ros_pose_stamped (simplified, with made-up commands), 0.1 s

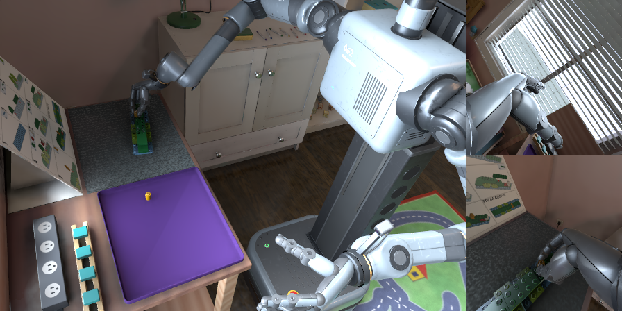R 581 -470 61, 35 30 -89, 36 -92 -17, 1, tips 16 33 123, 24 56 124, 6 45 63, -14 43 56. L 498 320 297, 78 -62 3, -62 -78 8, 96, tips 17 13 122, 29 -106 123, 6 -107 125, -18 -107 121. Base. Camera 731 543 849, -34 -63 -70, -92 38 10
right_pose: {position: {x: 0.5814, y: -0.4705, z: 0.0609}, orientation: {x: -0.958, y: -0.161, z: -0.201, w: 0.122}}
right_gripper: {position: 0.0015}
right_thumb: {thumb_x: 0.0163, thumb_y: 0.0326, thumb_z: 0.1231}
right_index: {index_x: 0.0244, index_y: 0.0565, index_z: 0.1241}
right_middle: {middle_x: 0.0056, middle_y: 0.0446, middle_z: 0.0632}
right_ring: {ring_x: -0.0136, ring_y: 0.0431, ring_z: 0.0561}
left_pose: {position: {x: 0.4977, y: 0.3204, z: 0.2968}, orientation: {x: 0.668, y: -0.203, z: 0.666, w: 0.262}}
left_gripper: {position: 0.0960}
left_thumb: {thumb_x: 0.0168, thumb_y: 0.0126, thumb_z: 0.1220}
left_index: {index_x: 0.0291, index_y: -0.1060, index_z: 0.1235}
left_middle: {middle_x: 0.0056, middle_y: -0.1069, middle_z: 0.1246}
left_ring: {ring_x: -0.0180, ring_y: -0.1070, ring_z: 0.1210}
base: {forward: 0.0000, left: 0.0000, turn_left: 0.000}

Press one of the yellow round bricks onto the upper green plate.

right_pose: {position: {x: 0.5803, y: -0.4714, z: 0.0547}, orientation: {x: -0.959, y: -0.160, z: -0.200, w: 0.122}}
right_gripper: {position: 0.0000}
right_thumb: {thumb_x: 0.0240, thumb_y: 0.0634, thumb_z: 0.1095}
right_index: {index_x: 0.0224, index_y: 0.0297, index_z: 0.1093}
right_middle: {middle_x: 0.0056, middle_y: 0.0447, middle_z: 0.0632}
right_ring: {ring_x: -0.0134, ring_y: 0.0432, ring_z: 0.0561}
left_pose: {position: {x: 0.4983, y: 0.3198, z: 0.2964}, orientation: {x: 0.668, y: -0.203, z: 0.666, w: 0.262}}
